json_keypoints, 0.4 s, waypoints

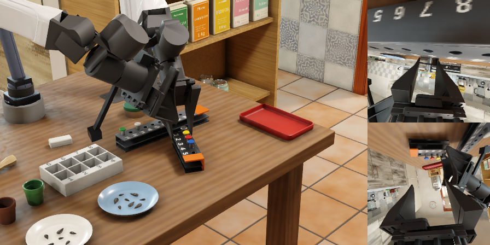R 445 93 953, 9 83 -55, -99 11 0, 75. L 387 185 854, 69 -32 -65, 43 90 1, 40. Camera 1319 -570 1476, -69 57 -45, 64 77 -2
{"right": {"points": [434.1, -6.5, 1018.4, 491.9, 88.2, 952.6, 397.9, 98.6, 953.0]}, "left": {"points": [304.2, 222.9, 932.2, 399.9, 211.8, 854.7, 374.5, 157.8, 854.0]}}

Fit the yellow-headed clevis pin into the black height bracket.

{"right": {"points": [433.0, -6.9, 1017.8, 492.2, 87.6, 953.0, 398.4, 99.0, 952.8]}, "left": {"points": [306.9, 221.1, 924.9, 403.1, 206.2, 850.5, 382.8, 160.9, 849.9]}}
